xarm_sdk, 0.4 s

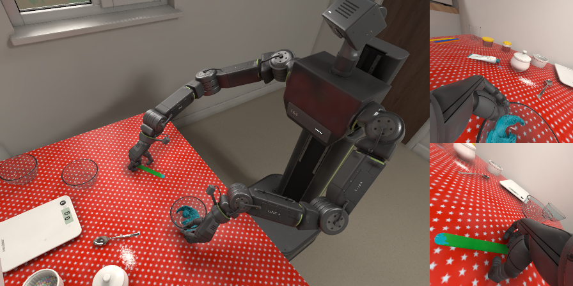R 657 -293 -3, -1 14 -99, 100 8 0, 24, tips 14 14 90, 13 65 91, 5 37 63, -8 34 56, -18 33 50. L 661 41 51, 44 -63 -64, -72 -68 17, 0, tips 13 -32 105, 18 -43 105, 3 -43 105, -11 -40 102, -23 -40 92. Camera 846 362 818, -45 -54 -71, -82 57 8
right.set_servo_cartesian([657.2, -292.7, -2.7, 179.9, -8.1, 94.7])
right.set_gripper_position(253)
right.move_thumb(13.6, 14.1, 90.1)
right.move_index(13.4, 64.6, 91.0)
right.move_middle(5.3, 36.7, 62.6)
right.move_ring(-8.5, 33.9, 56.1)
right.move_little(-17.8, 32.6, 50.5)
left.set_servo_cartesian([661.3, 41.4, 50.8, 165.3, -48.6, -35.4])
left.set_gripper_position(0)
left.move_thumb(12.7, -32.2, 104.5)
left.move_index(18.1, -42.9, 105.5)
left.move_middle(3.2, -43.5, 104.5)
left.move_ring(-10.9, -39.9, 102.2)
left.move_little(-22.7, -40.1, 92.2)

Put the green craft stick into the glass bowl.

right.set_servo_cartesian([657.7, -292.0, -3.5, 179.9, -8.1, 94.8])
right.set_gripper_position(160)
right.move_thumb(13.6, 19.0, 90.5)
right.move_index(14.2, 55.8, 91.7)
right.move_middle(5.3, 36.7, 62.9)
right.move_little(-17.5, 32.6, 50.5)
left.set_servo_cartesian([661.4, 41.1, 50.9, 165.3, -48.6, -35.4])
left.move_thumb(13.9, -45.4, 99.0)
left.move_index(16.9, -33.9, 101.7)
left.move_middle(3.4, -40.9, 103.2)
left.move_ring(-9.8, -37.3, 101.0)
left.move_little(-22.6, -40.1, 92.2)
